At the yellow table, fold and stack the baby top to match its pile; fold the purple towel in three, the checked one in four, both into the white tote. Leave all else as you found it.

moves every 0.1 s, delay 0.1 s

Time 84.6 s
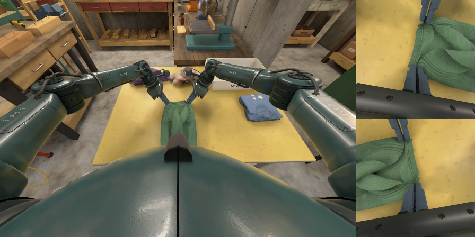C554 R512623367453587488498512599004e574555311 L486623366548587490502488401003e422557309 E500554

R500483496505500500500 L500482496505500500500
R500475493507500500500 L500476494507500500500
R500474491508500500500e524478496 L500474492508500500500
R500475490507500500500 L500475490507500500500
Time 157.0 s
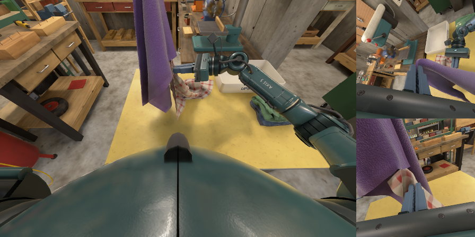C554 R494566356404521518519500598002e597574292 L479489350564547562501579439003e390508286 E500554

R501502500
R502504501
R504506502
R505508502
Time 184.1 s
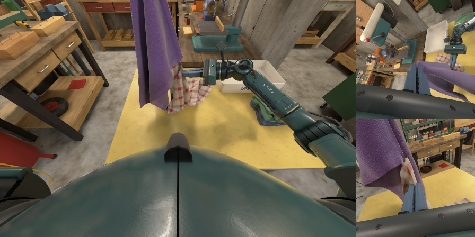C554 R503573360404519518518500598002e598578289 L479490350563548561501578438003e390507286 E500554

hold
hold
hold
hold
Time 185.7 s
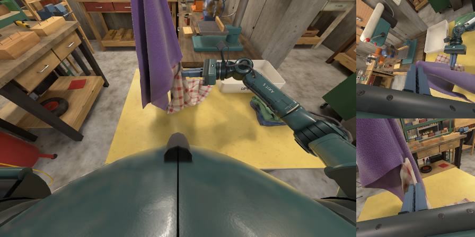C554 R502572360404519518518500598002e598577289 L479489350563548561501579438003e390507286 E500554

R491489497
R490487496
R490486496
R492488497
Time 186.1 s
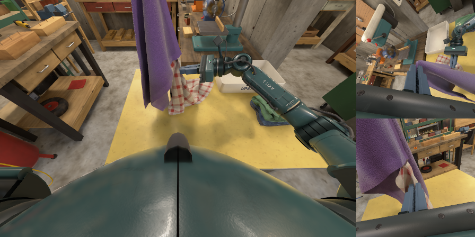C554 R499568358404521518519500598002e598575291 L479489349564547561501579438003e390507286 E500554

R494492498
R497496499
hold
hold
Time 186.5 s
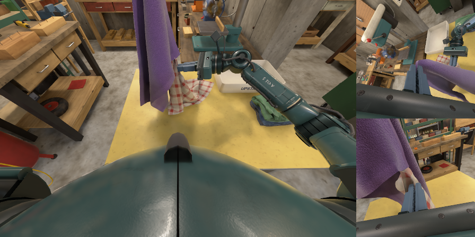C554 R497565357404521518519500598002e597574292 L479489349564547561501579438003e390507286 E500554

hold
hold
hold
hold
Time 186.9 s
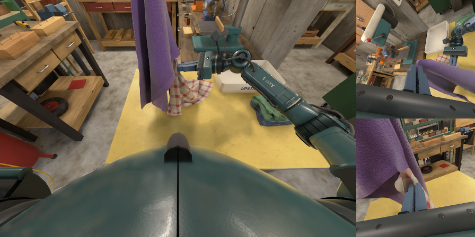C554 R497565357404521518519500598002e597574292 L479489349564547561501579438003e390507286 E500554

hold
hold
hold
hold
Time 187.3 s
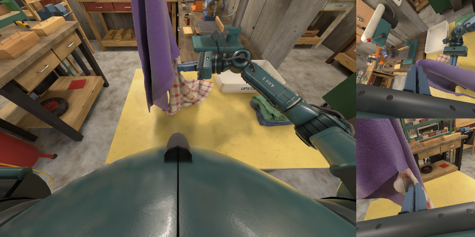C554 R497565357404521518519500598002e597574292 L479489349564547561501579438003e390507286 E500554

hold
hold
hold
hold
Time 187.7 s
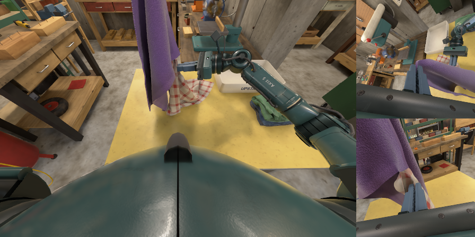C554 R497565357404521518519500598002e597574292 L479489349564547561501579438003e390507286 E500554

hold
hold
hold
hold
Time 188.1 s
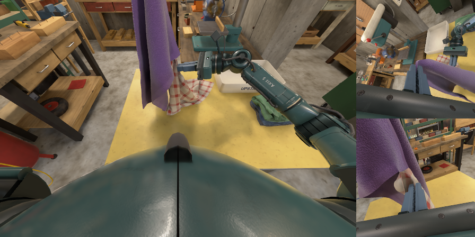C554 R497565357404521518519500598002e597574292 L479489349564547561501579438003e390507286 E500554

hold
hold
hold
hold
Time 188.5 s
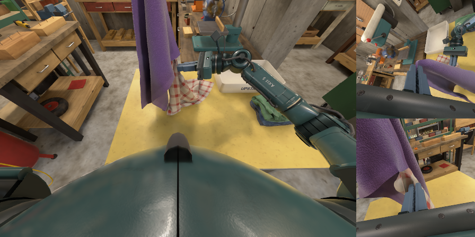C554 R497565357404521518519500598002e597574292 L479489349564547561501579438003e390507286 E500554

hold
hold
hold
hold
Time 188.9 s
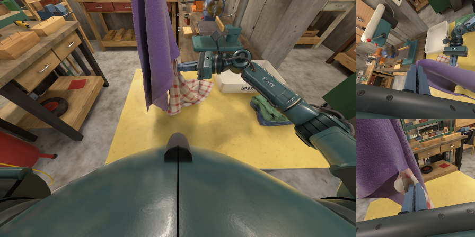C554 R497565357404521518519500598002e597574292 L479489349564547561501579438003e390507286 E500554

hold
hold
hold
hold
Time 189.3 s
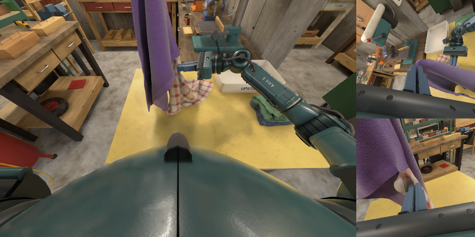C554 R497565357404521518519500598002e597574292 L479489349564547561501579438003e390507286 E500554

hold
hold
hold
hold
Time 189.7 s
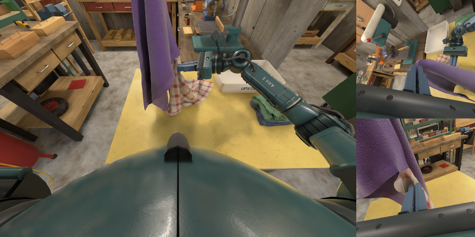C554 R497565357404521518519500598002e597574292 L479489349564547561501579438003e390507286 E500554

hold
hold
hold
hold
hold
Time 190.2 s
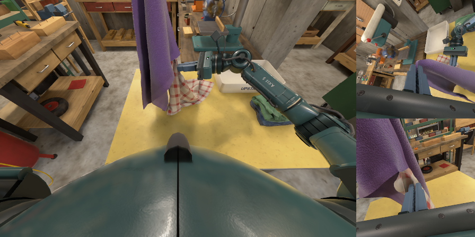C554 R497565357404521518519500598002e597574292 L479489349564547561501579438003e390507286 E500554

hold
hold
hold
hold
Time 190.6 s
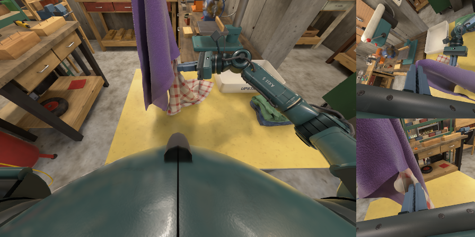C554 R497565357404521518519500598002e597574292 L479489349564547561501579438003e390507286 E500554

hold
hold
hold
hold
hold
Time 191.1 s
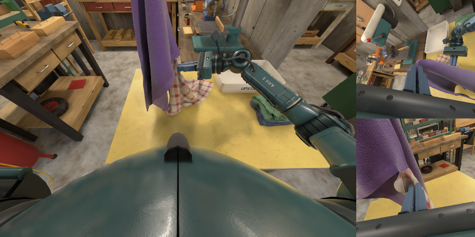C554 R497565357404521518519500598002e597574292 L479489349564547561501579438003e390507286 E500554

hold
hold
hold
hold
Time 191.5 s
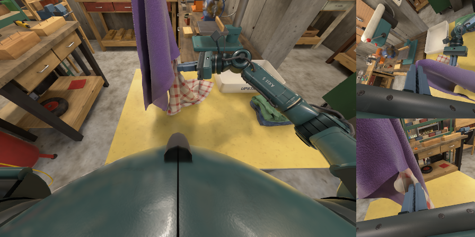C554 R497565357404521518519500598002e597574292 L479489349564547561501579438003e390507286 E500554

hold
hold
R500500500500500500514
hold
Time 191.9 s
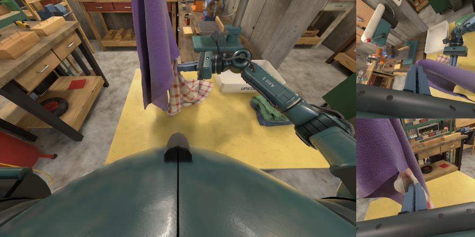C554 R497565357404521518519500598002e597574292 L479489349564547561501579438003e390507286 E500554

hold
hold
R500500500500500500516
hold
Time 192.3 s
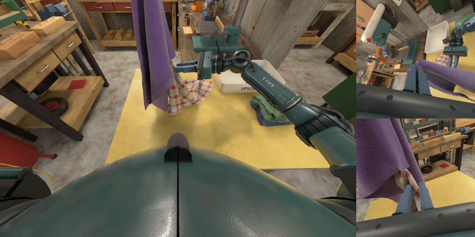C554 R497565357404521518519500598025e597574292 L479489349564547561501579438003e390507286 E500554

hold
hold
R500500500500500500512
hold
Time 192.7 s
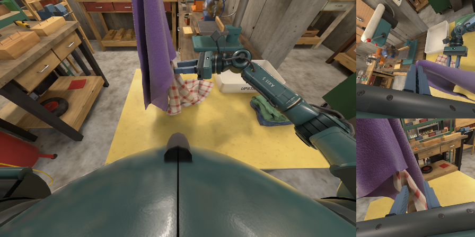C554 R497565357404521518519500598037e597574292 L479489349564547561501579438003e390507286 E500554

hold
hold
hold
R503498500
